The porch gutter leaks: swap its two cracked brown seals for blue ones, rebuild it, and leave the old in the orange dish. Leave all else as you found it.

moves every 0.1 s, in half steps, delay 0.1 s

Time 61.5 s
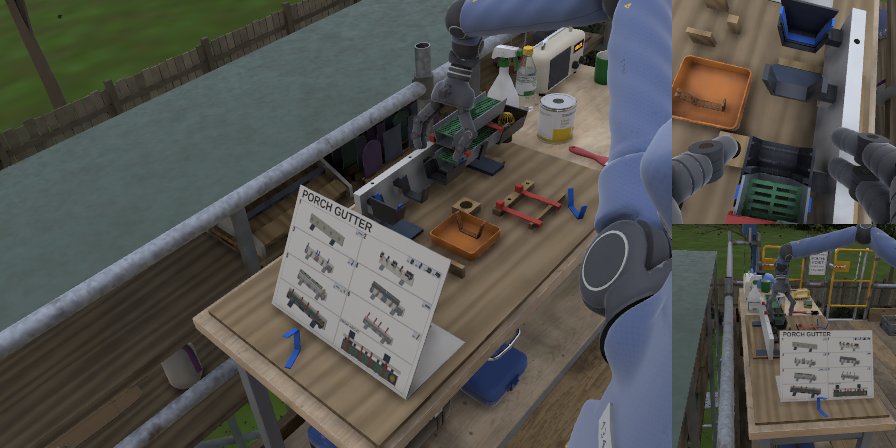C537 R540711594468589469421493561087t500444677i515554678m485554678e621600519

R478402470500486500500
R467408456498484500500
R456416444498484502500
R450430433498484502500e462452484
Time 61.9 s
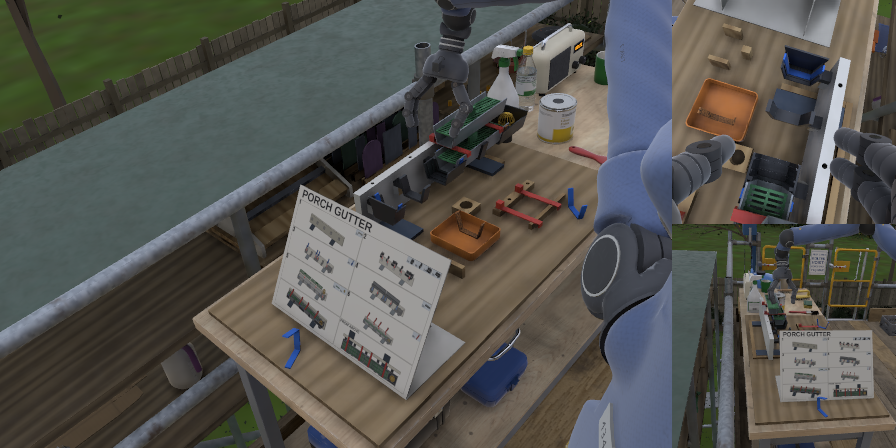C537 R535691588471590467416493554090t500443677i515555678m485555678e615586514

R447440427498484500500
R442452422500482500500
R438464417500482502500
R437474415498484502500
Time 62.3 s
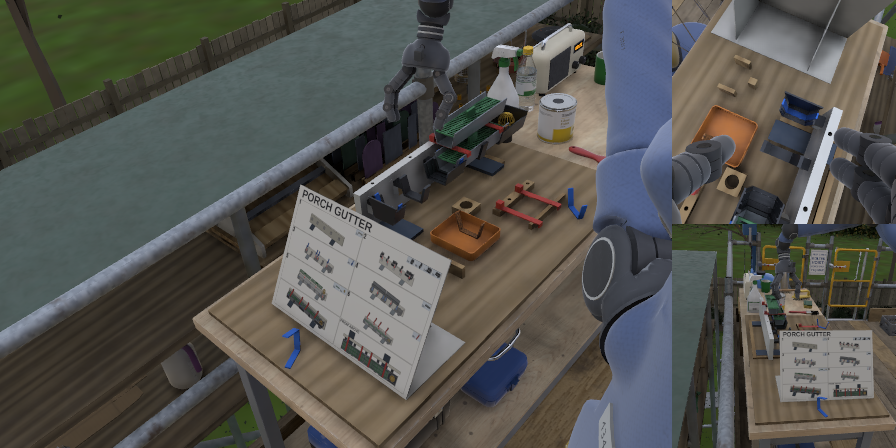C537 R523678573476590463410493542090t500443677i515555678m485555678e611575509

R437480415498484502500
R435486415498484502500
R433490414498484500500
R433494414498484500500e460502508
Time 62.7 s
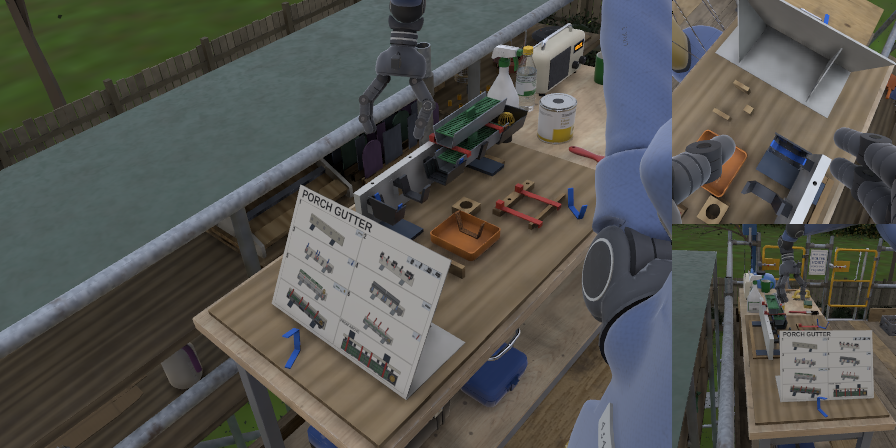C537 R509674555480590460405493531090t500443677i515555678m485555678e609573508

R433496412500482502500e462504508
R435496413500482502500e462508512
R435496415498484502500e457508513
R435498415498484502500e453508513
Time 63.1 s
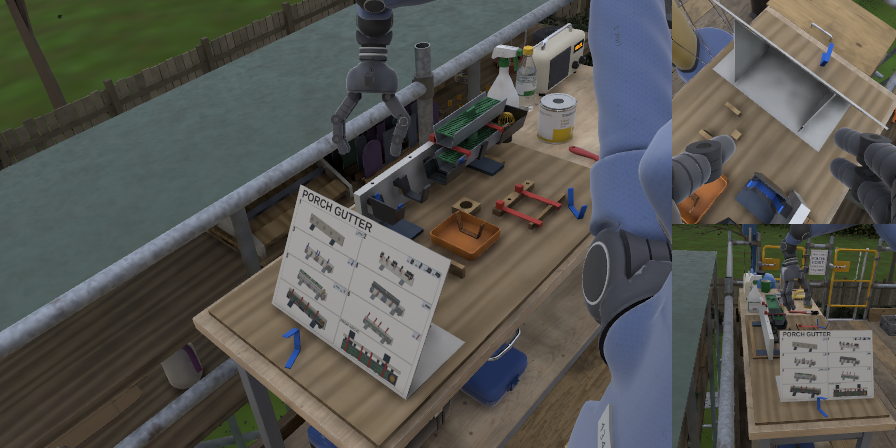C537 R495674539486590458402494520090t500443677i515555678m485555678e602572509

R435498415500484502500e450508510
R435498415500484502500e446506510
R435498415498484502500e442506509
R435498415498488502500e442508509
